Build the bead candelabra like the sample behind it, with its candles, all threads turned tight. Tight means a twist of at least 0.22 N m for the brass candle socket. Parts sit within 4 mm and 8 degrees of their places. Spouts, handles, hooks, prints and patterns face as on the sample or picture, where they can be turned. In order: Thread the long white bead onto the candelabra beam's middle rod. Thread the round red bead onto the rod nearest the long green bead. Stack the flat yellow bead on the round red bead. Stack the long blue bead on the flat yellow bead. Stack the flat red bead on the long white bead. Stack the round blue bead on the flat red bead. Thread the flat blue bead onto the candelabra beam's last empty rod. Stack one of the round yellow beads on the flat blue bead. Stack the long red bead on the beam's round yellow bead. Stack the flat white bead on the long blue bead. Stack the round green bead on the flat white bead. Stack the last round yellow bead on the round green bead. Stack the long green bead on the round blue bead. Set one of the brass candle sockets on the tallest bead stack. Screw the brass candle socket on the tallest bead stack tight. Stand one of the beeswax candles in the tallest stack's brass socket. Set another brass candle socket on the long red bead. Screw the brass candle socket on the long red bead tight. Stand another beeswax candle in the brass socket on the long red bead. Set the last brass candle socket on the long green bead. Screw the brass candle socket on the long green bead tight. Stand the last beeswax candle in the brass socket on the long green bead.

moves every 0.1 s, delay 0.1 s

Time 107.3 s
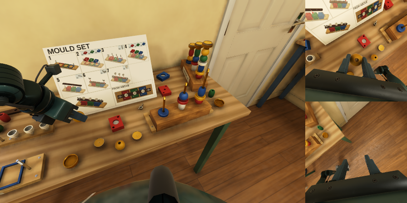C544 R635551323501597526600500496052e635531241 L445588323519590539590500457034e371544262

L557490513500506500500e536510559
L558490513500506500500e542506556
L558488512500506500500
L557488512500506499500
L557490512500506499500
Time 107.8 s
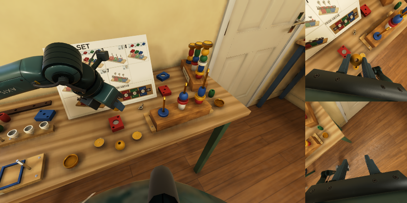C544 R635551323501597526600500496052e635531241 L474583330523590537585500447034e390549292

L556491513500505499500
L553495514501504500500
L546500515501504500500
L532506513
L518507511
